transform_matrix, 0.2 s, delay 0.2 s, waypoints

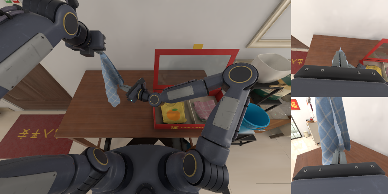R 455 132 177, 51 84 -17, 85 -52 0, 2. L 465 194 395, 67 0 -74, 1 -100 0, 2. Base. Head 0 54. Camera 45 0 650, 58 0 -81, 0 -100 0
right matrix: 0.089 0.853 0.514 0.455 0.145 -0.522 0.841 0.132 0.985 0.000 -0.170 0.177; gripper: 0.002
left matrix: 0.739 0.005 0.674 0.465 0.005 -1.000 0.002 0.194 0.674 0.002 -0.739 0.395; gripper: 0.002
base: 0.000 0.000 0.000
head: 0.001 0.948

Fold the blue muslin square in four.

right matrix: 0.112 0.846 0.521 0.434 0.173 -0.533 0.828 0.104 0.978 -0.003 -0.206 0.184; gripper: 0.000
left matrix: 0.772 0.002 0.636 0.476 0.003 -1.000 0.000 0.187 0.636 0.002 -0.772 0.389; gripper: 0.000
head: 0.003 0.948
